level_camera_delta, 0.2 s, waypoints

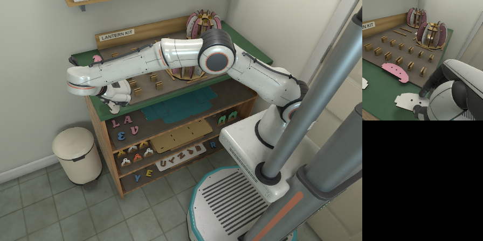R -243 763 766, -27 92 28, 81 7 58, 11, tips 21 45 176, 22 89 177, 9 64 89, -15 61 80, -31 59 72. Base. Camera 1699, 5 75 65, 100 -7 0

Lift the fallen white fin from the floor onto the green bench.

R493515517505514495489t501508498i501492498m500500501r501500501l500500501
